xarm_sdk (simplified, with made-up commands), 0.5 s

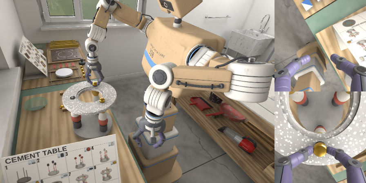R 418 -156 1067, 0 0 -100, 85 -53 0, 24, tips 0 -21 145, 0 20 146. L 332 380 1102, 0 -1 -100, 90 -43 1, 42, tips 0 29 146, 0 -29 146. Base. Camera 572 700 1634, -38 -72 -59, -91 41 8
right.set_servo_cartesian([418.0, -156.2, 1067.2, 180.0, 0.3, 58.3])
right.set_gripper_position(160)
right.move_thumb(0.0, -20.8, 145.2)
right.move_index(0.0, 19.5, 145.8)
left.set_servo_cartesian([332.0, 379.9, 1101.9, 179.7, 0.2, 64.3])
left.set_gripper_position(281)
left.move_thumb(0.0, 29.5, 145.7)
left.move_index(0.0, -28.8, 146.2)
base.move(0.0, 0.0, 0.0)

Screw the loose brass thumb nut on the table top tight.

right.set_servo_cartesian([417.9, -156.1, 1067.9, 179.8, 0.0, 2.7])
right.set_gripper_position(59)
right.move_thumb(0.0, -6.4, 139.4)
right.move_index(0.0, -1.6, 137.0)
left.set_servo_cartesian([331.8, 379.9, 1102.0, 179.7, 0.2, 64.3])
left.set_gripper_position(285)
left.move_thumb(0.0, 29.7, 145.6)
left.move_index(0.0, -28.9, 146.1)
